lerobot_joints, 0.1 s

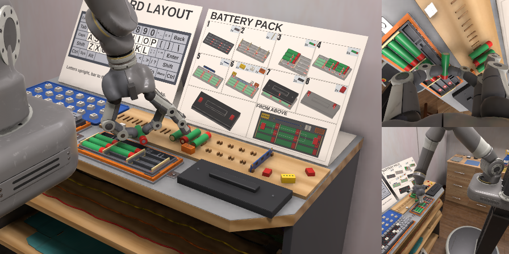R joints -32 45 -13 115 -2 16 56, 559 137 47, 18 -9 -98, 75 -63 20, 10, tips 0 -18 158, 30 103 173, 0 15 160, -30 98 175. Torso joints 830. Base. Camera -289 -550 589, 76 49 -43, 55 -83 2
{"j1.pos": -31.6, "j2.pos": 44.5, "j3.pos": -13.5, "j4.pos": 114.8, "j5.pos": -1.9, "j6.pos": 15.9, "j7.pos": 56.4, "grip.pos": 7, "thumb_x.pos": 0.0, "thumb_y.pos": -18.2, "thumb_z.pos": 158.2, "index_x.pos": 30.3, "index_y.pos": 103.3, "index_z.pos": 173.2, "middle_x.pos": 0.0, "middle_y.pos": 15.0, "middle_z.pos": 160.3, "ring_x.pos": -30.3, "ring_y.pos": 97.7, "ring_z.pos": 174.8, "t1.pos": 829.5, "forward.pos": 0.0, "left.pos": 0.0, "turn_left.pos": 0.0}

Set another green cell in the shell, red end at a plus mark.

{"j1.pos": -23.7, "j2.pos": 40.2, "j3.pos": -5.0, "j4.pos": 124.2, "j5.pos": -8.0, "j6.pos": 5.3, "j7.pos": 44.0, "grip.pos": 0, "thumb_x.pos": 0.0, "thumb_y.pos": -14.3, "thumb_z.pos": 156.1, "index_x.pos": 30.3, "index_y.pos": 109.0, "index_z.pos": 168.6, "middle_x.pos": 0.0, "middle_y.pos": 9.6, "middle_z.pos": 157.8, "ring_x.pos": -30.3, "ring_y.pos": 97.8, "ring_z.pos": 174.7, "t1.pos": 829.5, "forward.pos": 0.2, "left.pos": 0.0, "turn_left.pos": 0.0}
